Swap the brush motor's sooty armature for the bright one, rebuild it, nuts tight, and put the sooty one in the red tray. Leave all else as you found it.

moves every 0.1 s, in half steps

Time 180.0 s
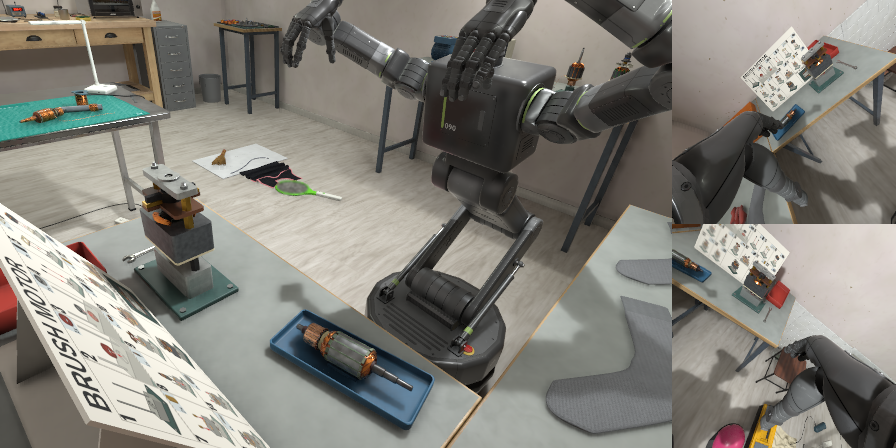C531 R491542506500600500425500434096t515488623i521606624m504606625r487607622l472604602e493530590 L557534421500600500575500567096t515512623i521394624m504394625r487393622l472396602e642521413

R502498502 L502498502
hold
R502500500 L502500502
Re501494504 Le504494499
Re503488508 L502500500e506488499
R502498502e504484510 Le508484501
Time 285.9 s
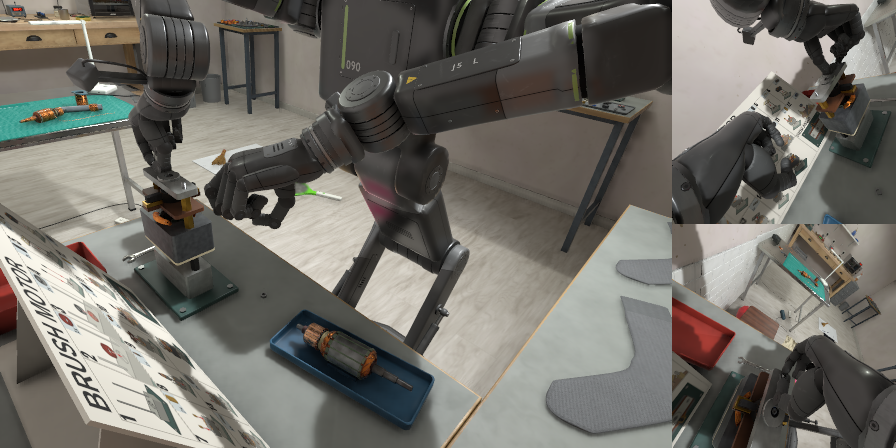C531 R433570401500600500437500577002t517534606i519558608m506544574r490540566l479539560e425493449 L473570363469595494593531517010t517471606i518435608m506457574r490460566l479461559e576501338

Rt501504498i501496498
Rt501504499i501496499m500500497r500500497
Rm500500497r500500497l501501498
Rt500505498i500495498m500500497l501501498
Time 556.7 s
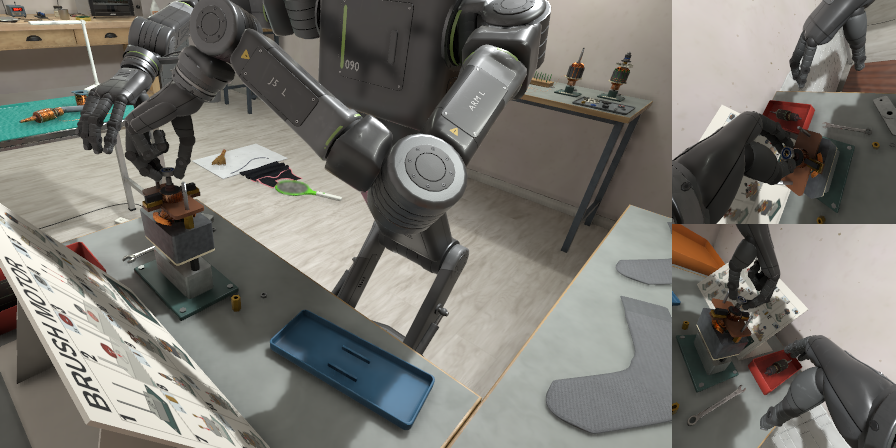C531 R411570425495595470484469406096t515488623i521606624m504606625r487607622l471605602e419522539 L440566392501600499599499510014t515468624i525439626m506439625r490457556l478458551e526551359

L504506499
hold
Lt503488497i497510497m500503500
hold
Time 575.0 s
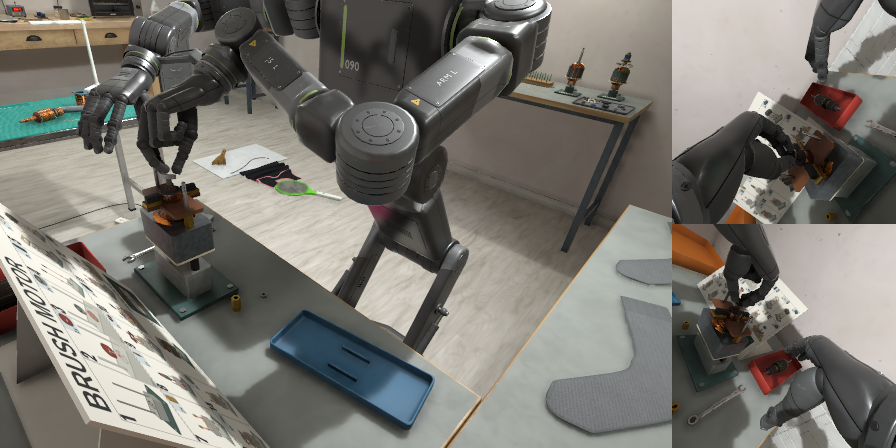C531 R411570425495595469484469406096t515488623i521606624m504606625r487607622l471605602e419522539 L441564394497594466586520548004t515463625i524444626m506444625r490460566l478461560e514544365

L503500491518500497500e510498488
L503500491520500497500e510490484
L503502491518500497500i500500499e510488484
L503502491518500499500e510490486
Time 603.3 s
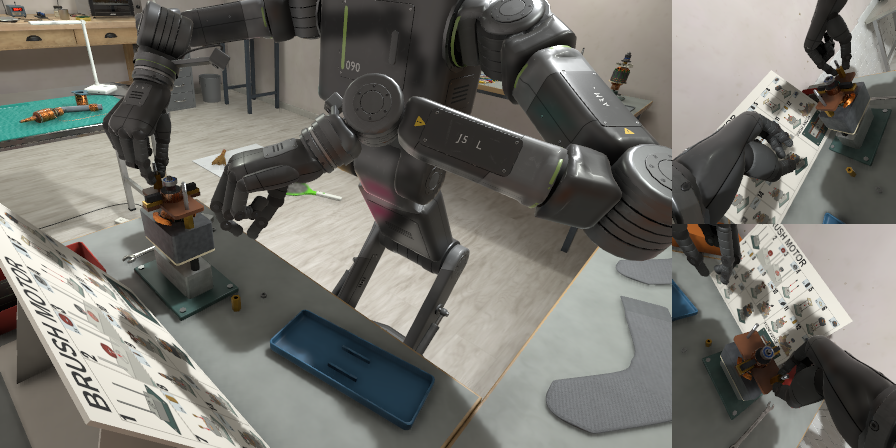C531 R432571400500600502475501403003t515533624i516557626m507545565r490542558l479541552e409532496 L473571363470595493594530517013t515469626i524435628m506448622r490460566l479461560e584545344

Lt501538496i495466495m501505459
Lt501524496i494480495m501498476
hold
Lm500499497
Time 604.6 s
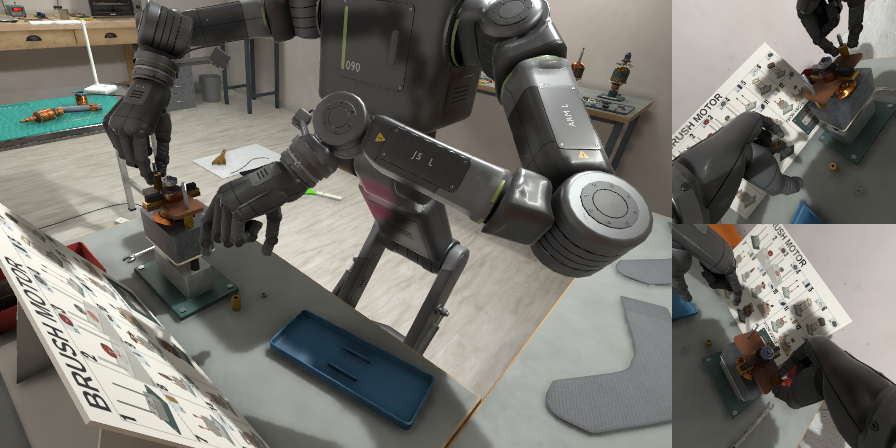C531 R432571400500600502474502403006t515531625i516559626m507545565r490542558l479541552e408532496 L470584368483598495590518540045t515494625i516411625m506457575r490460566l479461560e571556348

R500442502t500493500i499509500m500500502r500500502l500499502 L477588536509456478500t499488500i499511500e416554542
R497436507498500502500t500495500m500501504r500500504l500499504 L479580532507460481500t500489500i500513500
R478448528492498503500t500497500m500499506r500499503l500499503 L486562527508470485500t500491500i500512500
R458466551485496504500m500500504r500500502 L491542518506478487500t500492500i500512500
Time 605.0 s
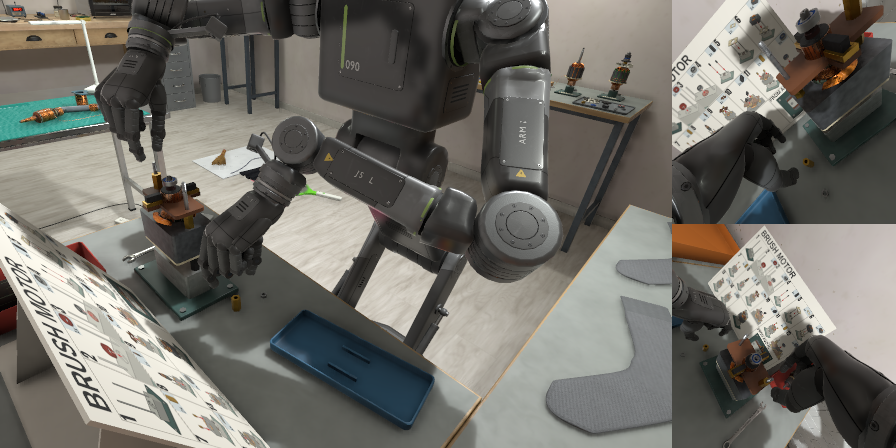C531 R430560402499600500475499403016t515525625i515567626m507545569r490541561l478540555e408527498 L466600375497600499577503563026t515481625i515424625m506457575r490460566l479461560e557566356

R441496572478494503500r500500502l500500502 L496522511t500498499i500505499m500500499
R438522583472492504500i500500499m500500502r500500502 Lt502482495i503520495m500500497r500499498l500500498
R440544584470492505500r500500502 Lt500498500i500503500m500499500r500499500l501500500
R448552579471492507500r500500502l500500502 Lt501490498i501509498m500499500r500500499l500500499
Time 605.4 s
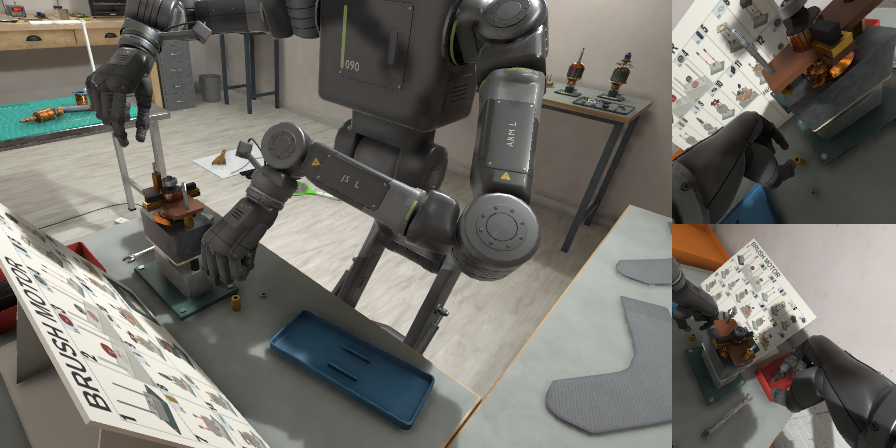C531 R418563416497598482480482404016t515525625i515567625m507544572r490541563l478540557e413527525 L465604376501600500574499567006t516468622i517439623m506457573r490459565l479461559e554567358

R461542561477494506500m499500502r500500502 Lt502478492i503521492m500500498r500500498l500499498
R472530543483494505500l501500501 Lt500504501i499495501m500500501r500500501l500500501
R487516520r500499501l501500501 Lt499511503
R495506507496500501500m500499501r500499501 Ll500500501
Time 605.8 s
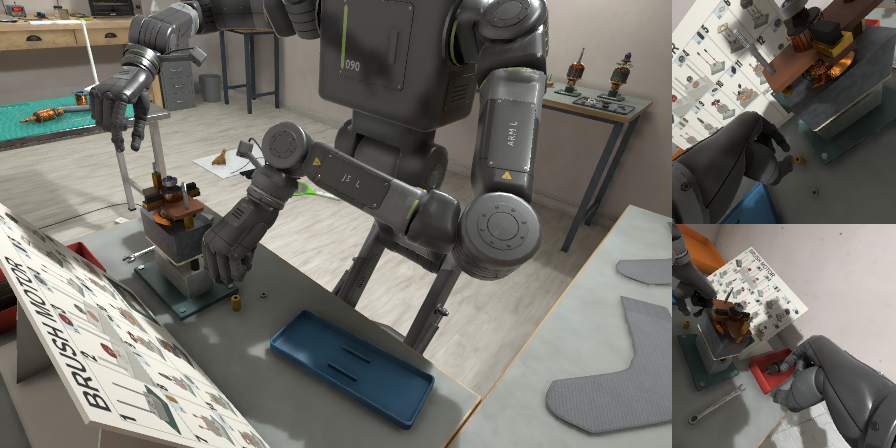C531 R411569425495595471484470406016t515525625i515568625m506544573r490541565l478540559e420523540 L465603376501600500574500567000t516463622i518442623m506456573r490459565l479461559e554567358

Rl500499501
R502498500
Ll501500500
hold
hold
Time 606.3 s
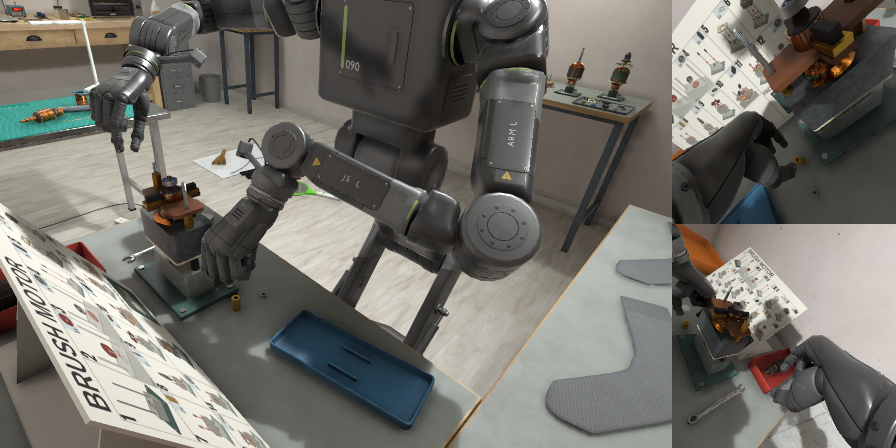C531 R411570425495595470483469406015t515525625i515568625m506543574r490540566l478539560e420523540 L465603376501600500574500567015t515474624i515432625m506456574r490459566l479461559e554567358

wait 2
R503498495
L504498497500498500500
R503498495
hold
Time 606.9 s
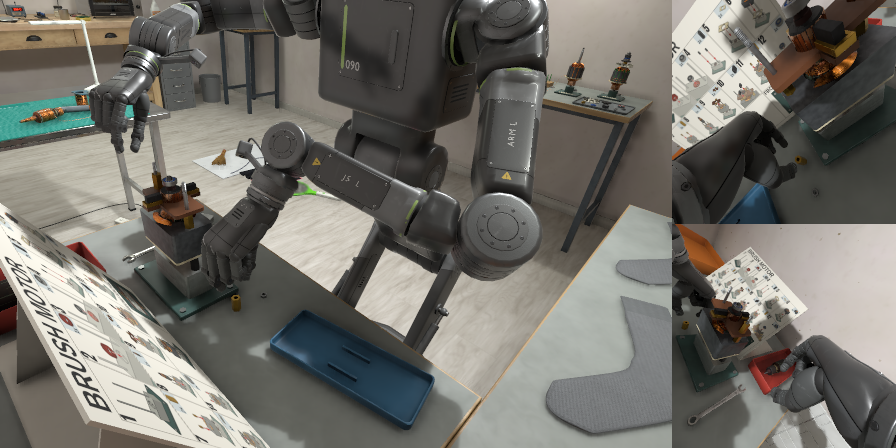C531 R411570425495595470483469406015t515525625i515568625m506543574r490540566l478539560e420524540 L465603376501600500574500567015t515474624i515432625m506456574r490459566l479461559e554567358

hold
L502500500
L502502500
L502514500
L504528499
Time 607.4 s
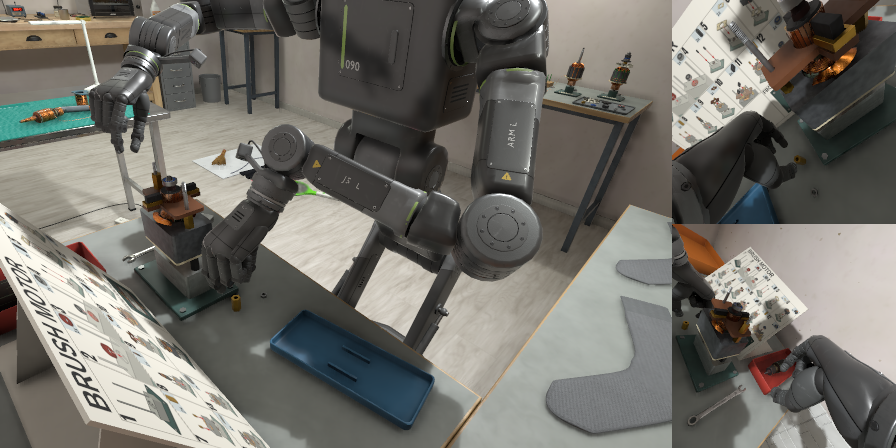C531 R411570425495595470483469406015t515525625i515568625m506543574r490540566l478539560e419524540 L465605376501600500574500567015t515474624i515432625m506456574r490459566l479461559e554568358

L504540499
L504540499
L504534499
L504524499
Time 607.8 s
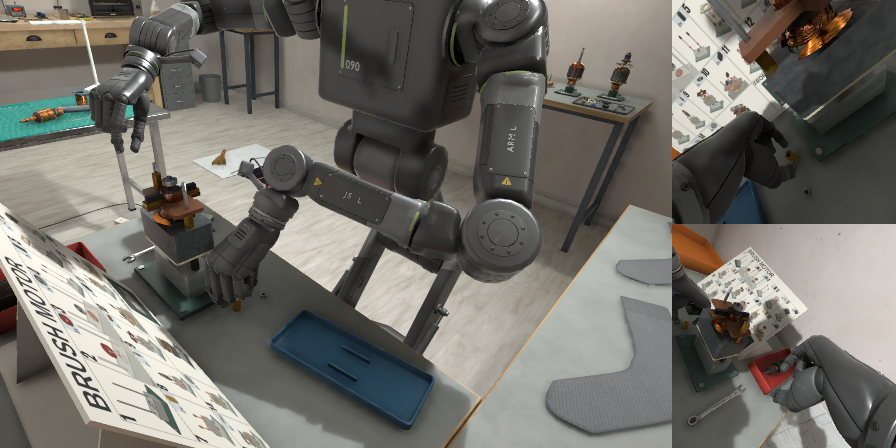C531 R411570425495595470483469406015t515525625i515568625m506543574r490540566l478539560e419524540 L466613376501600500574499567015t515474624i515432625m506456574r490459566l479461559e556570360

L502512500
L502504500
hold
hold
Lt500495500i500503500
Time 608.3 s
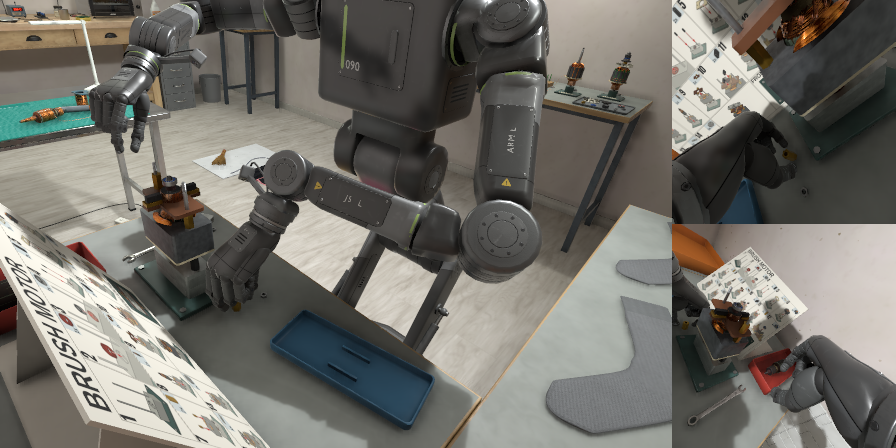C531 R411570425495595470483469406015t515525625i515568625m506543574r490540566l478539560e419524540 L466614376501600500574500567015t515474624i515432625m506456574r490459566l479461559e557571360

hold
Li500503500
Lt500496500i500503500
Li500503500
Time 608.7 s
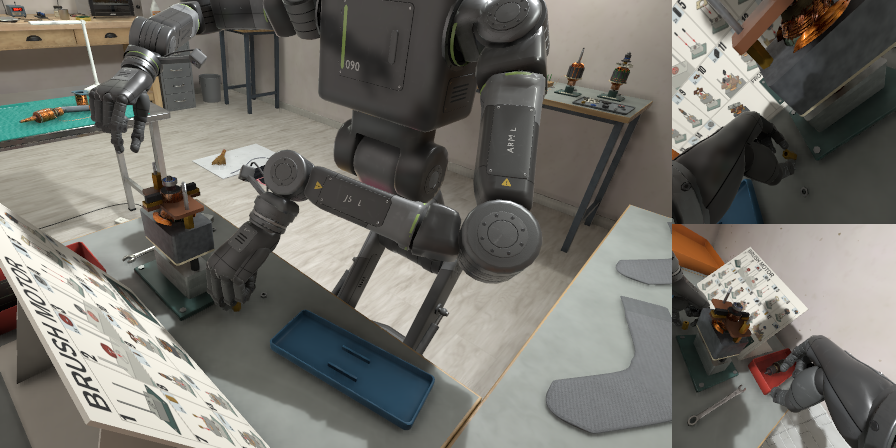C531 R411570425495595470483469406015t515525625i515568625m506543574r490540566l478539560e419524540 L466614376501600500574500567009t515469624i516435625m506456574r490459566l479461559e557571360

Lt500496500i500504500
Lt500496500i500504500
Lt500496500i500504500
Lt500496500i500504500
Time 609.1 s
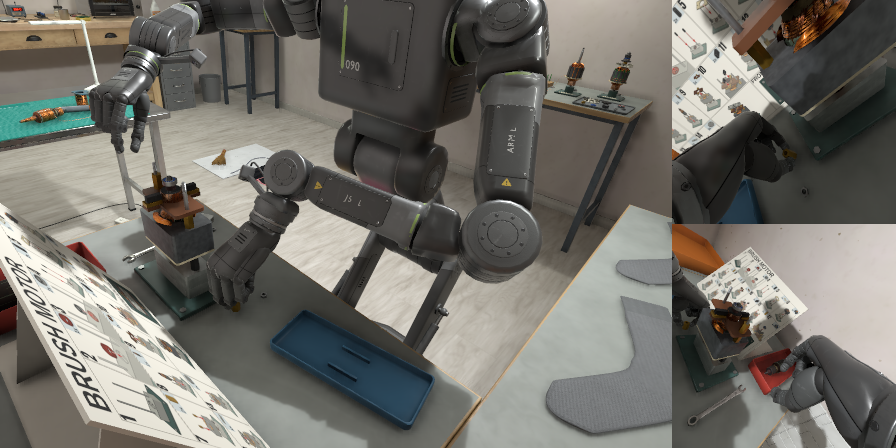C531 R411570425495595470483469406015t515525625i515568625m506543574r490540566l478539560e419524540 L466614376501600500574500567003t515465625i516439626m506456574r490459566l479461559e557571360

Lt500498499i500502499
Lt500494498i501506498m500500498r500500498l500500498
Lm500500497r500500497
Lt500493498i501506498l500500497
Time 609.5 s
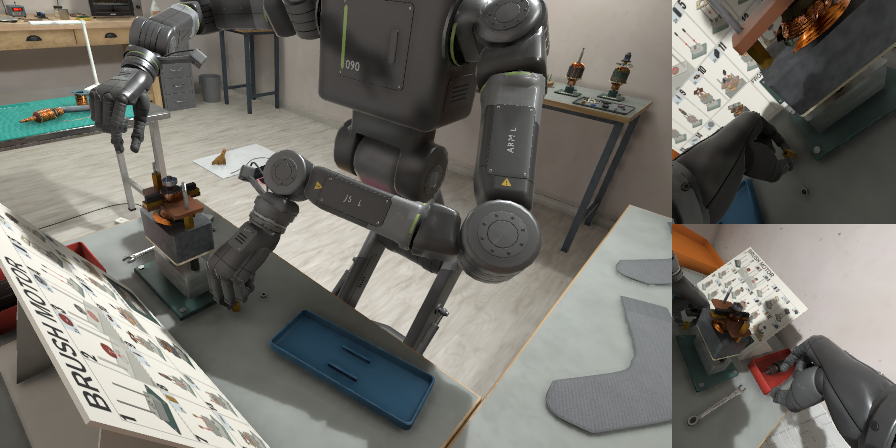C531 R411570425495595470483469406015t515525625i515568625m506543574r490540566l478539560e419524540 L466614376501600500574500567002t515465624i516440625m506456572r490459564l479461558e557571360

Lm500500497r500500497
Lt501493498m500500497r500500497l501500498
Lm500500497r500500497l501499498
hold
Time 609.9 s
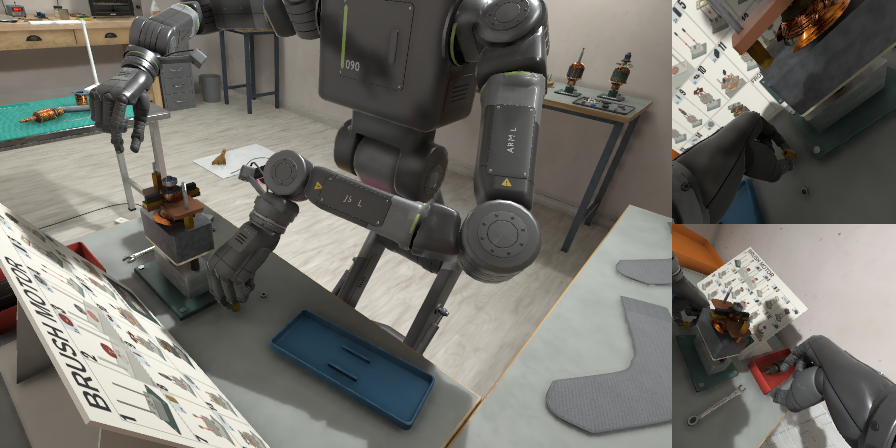C531 R411570425495595470483469406015t515525625i515568625m506543574r490540566l478539560e419524540 L466614376501600500574500567001t515464624i516440625m506456569r490459561l479460555e557571360

L502496500m500500497r500500497l500500498
L502484500
L502468500500502500500m500500497r500499498l500499498e494486487
L502442498e489478482
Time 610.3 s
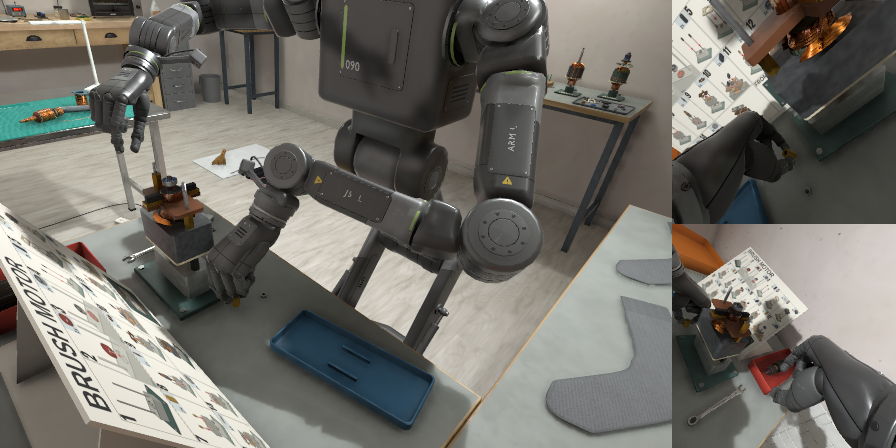C531 R411570425495595470483469406015t515525625i515568625m506543574r490540566l478539560e419524540 L466610376501600500574500567002t515464624i516440625m506456566r491459558l479459553e556570359

L502418498500504500500e484470478
L502392498m500500499r499499499e478464475
L504378497500504500500e472458474
L504372497500504500500e465454473
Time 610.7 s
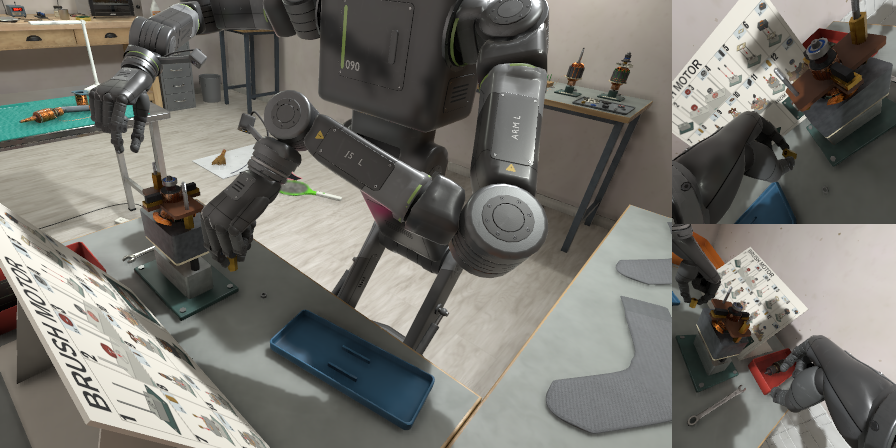C531 R411570425495595470483469406015t515525625i515568625m506543574r490540566l478539560e419524540 L466589375501600499576500565002t515464624i516440625m506456565r490458557l479459552e552563355

L504372497500506500500e462448476
L504372497500506500500e458446478
L500374500500508498500e455428475
L478384512500522498500e450416476
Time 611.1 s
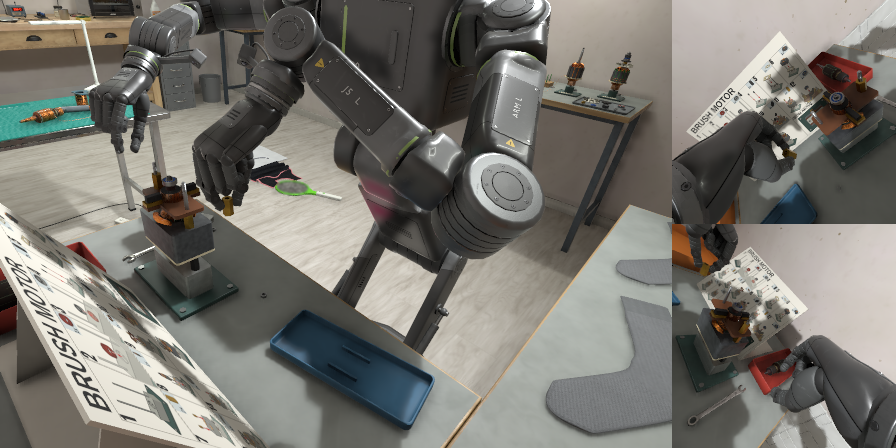C531 R411570425495595470483469406015t515525625i515568625m506543574r490540566l478539560e419524540 L466565376501600499579500561002t515464624i516440625m506456565r490458557l479459552e545552350

L451402524500540498500e443422487
L423440537500552500500e440452505
L412476542500556500500e442476517
L432514533500540500500
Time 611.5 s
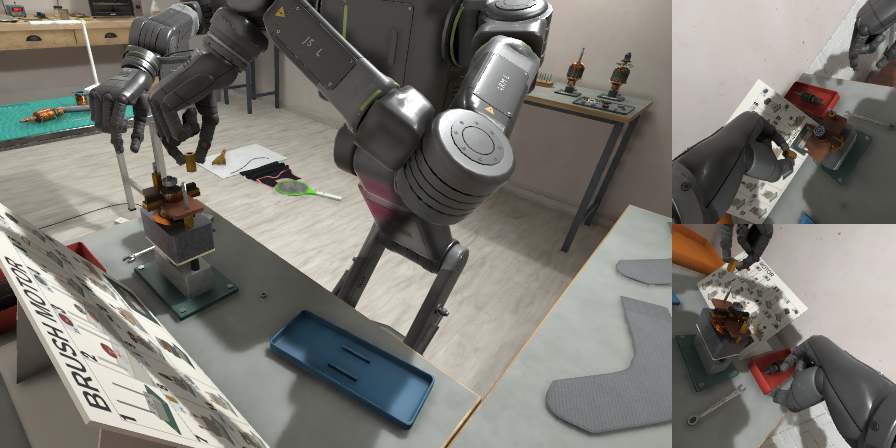C531 R411570425495595470483469406015t515525625i515568625m506543574r490540566l478539560e419524540 L451555383502600498595499532002t515464624i516440625m506456565r490458557l479459552e533541350

L464534518500520500500
L491530506500506502500
hold
hold
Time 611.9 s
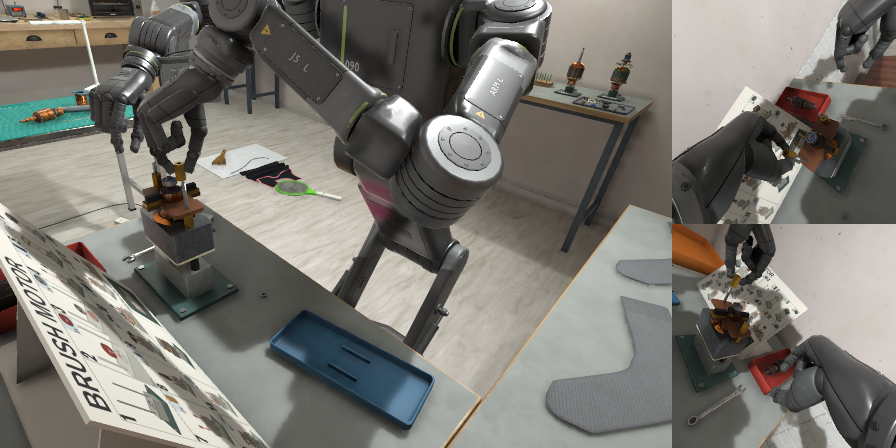C531 R411570424495595470483469406015t515525625i515568625m506543574r490540566l478539560e419524539 L448559384501600498596499527002t515464624i516440625m506456565r490458557l479459552e532543351

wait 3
L502498500
hold
hold
L504500501502500500500
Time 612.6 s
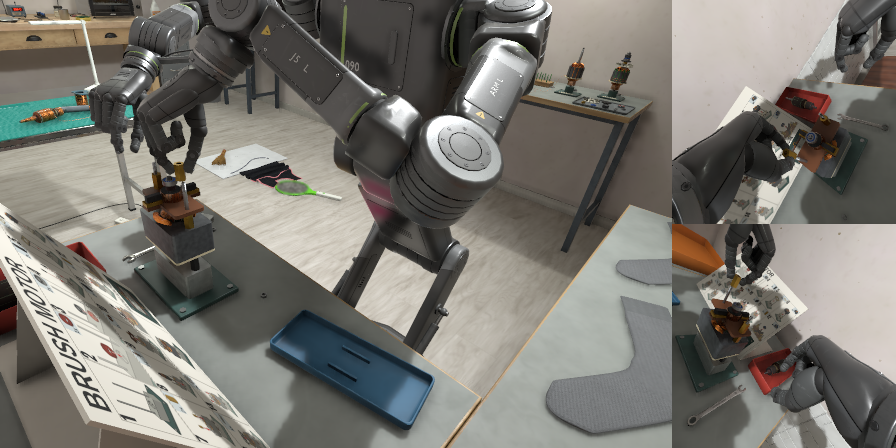C531 R411570425495595470483469406015t515525625i515568625m506543574r490540566l478539560e419524540 L448559384501600498596499527002t515464624i516440625m506456565r490458557l479459552e532543351

L506504501
L506506501
L506506499
L504506499
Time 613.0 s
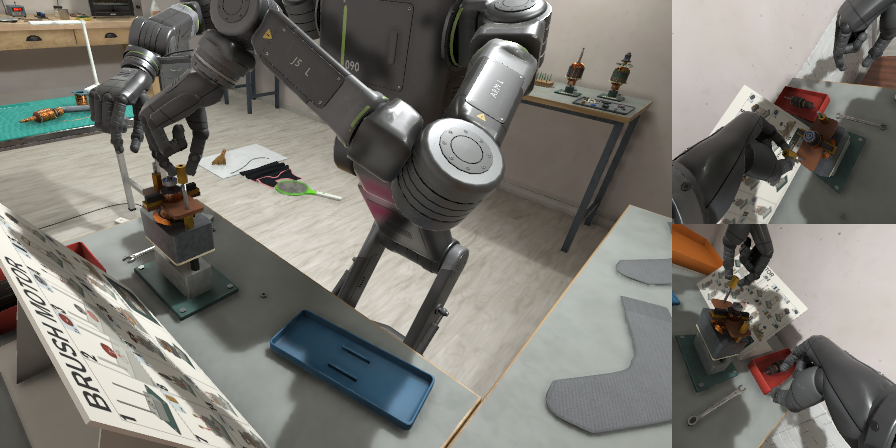C531 R411570425495595470483469406015t515525625i515568625m506543574r490540566l478539560e419524540 L449560384501600499596499527002t515464624i516440625m506456565r490458557l479459552e532544351

L504506499
L502504500
hold
hold
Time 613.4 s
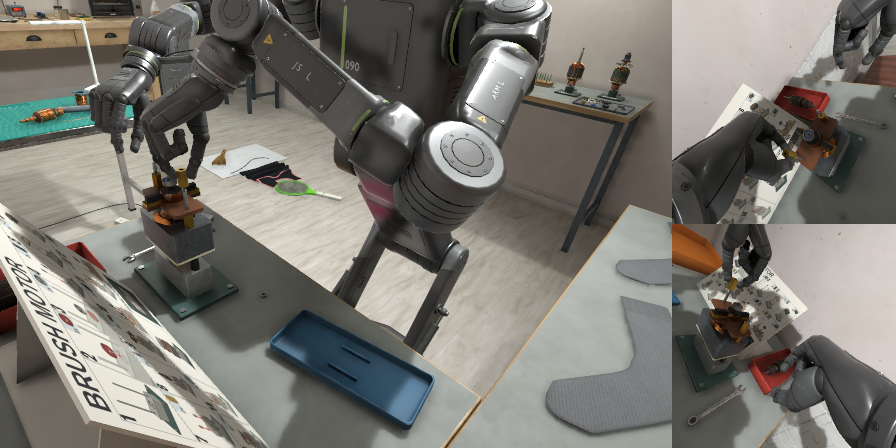C531 R411570425495595470483469406015t515525625i515568625m506543574r490540566l478539560e419524540 L449562384501600499596499527002t515464624i516440625m506456565r490458557l479459552e533545351

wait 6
L504498501
hold
hold
hold
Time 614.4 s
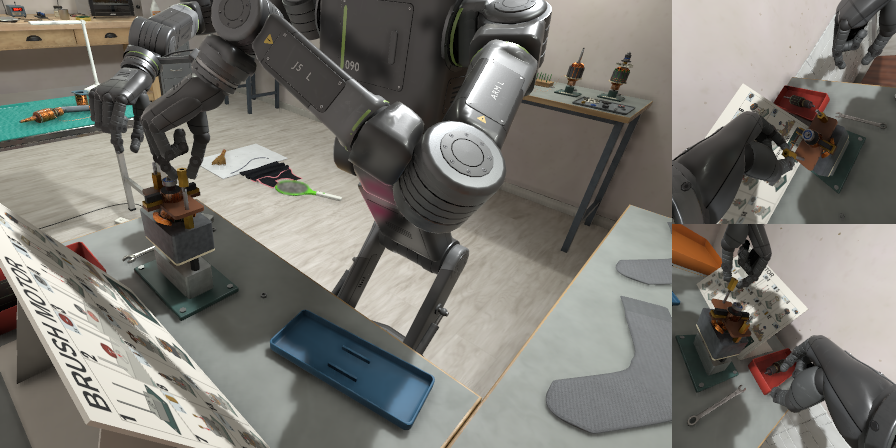C531 R411570425495595470483469406015t515525625i515568625m506543574r490540566l478539560e419524540 L449562384501600499596499527002t515464624i516440625m506456565r490458557l479459552e533545351

L504508499
L504520499
L502530500
L502530500
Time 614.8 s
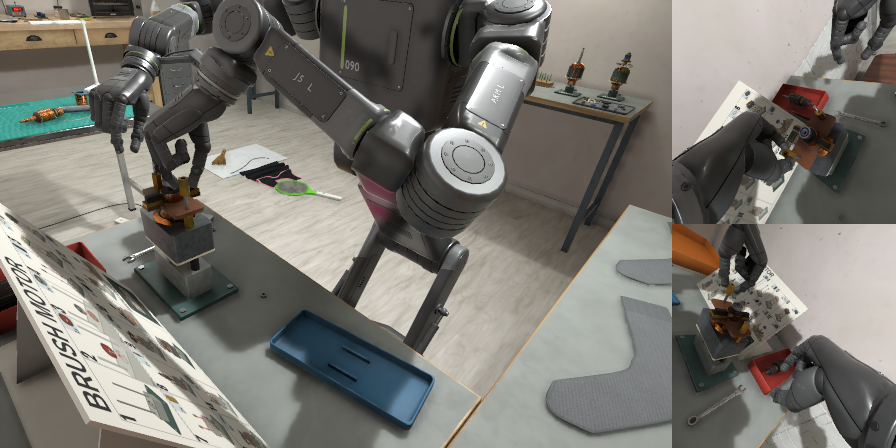C531 R411570425495595470483469406015t515525625i515568625m506543574r490540566l478539560e419524540 L449565384501600499596499527001t515464624i516440625m506456565r490458557l479459552e534546352

L502530500
L504526501
L504520501
L504512499
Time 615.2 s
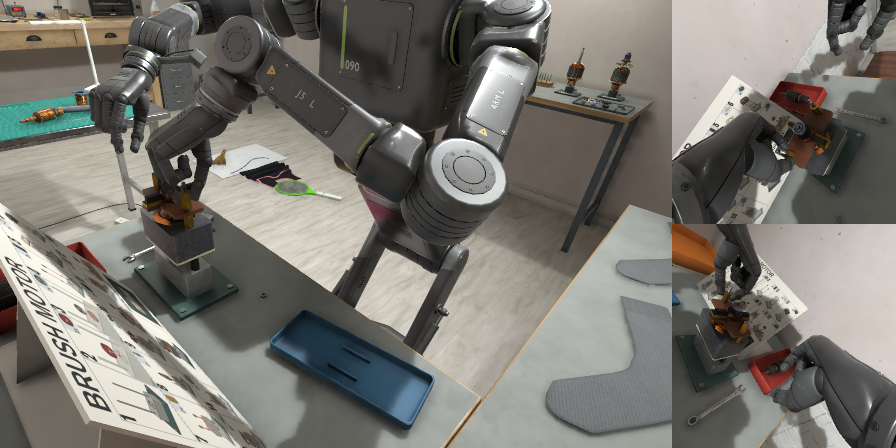C531 R411570425495595470483469406015t515525625i515568625m506543574r490540566l478539560e419524540 L449571384501600499596499527001t515464624i516440625m506456565r490458557l479459552e535549352

L502506500
hold
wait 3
Rt500499500i499503501
Rt500491501i499513502
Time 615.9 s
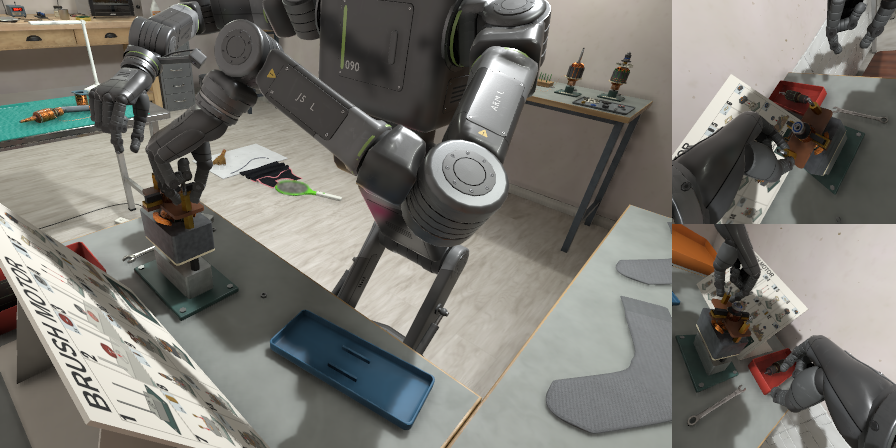C531 R411570425495595470483469406016t515525625i515568625m506543574r490540566l478539560e419524540 L449572384501600499596499527001t515464624i516440625m506456565r490458557l479459552e536550352

Rt500477501i499526501
Rt500468499i500532498
Rt500472497i501525496
Ri501513497
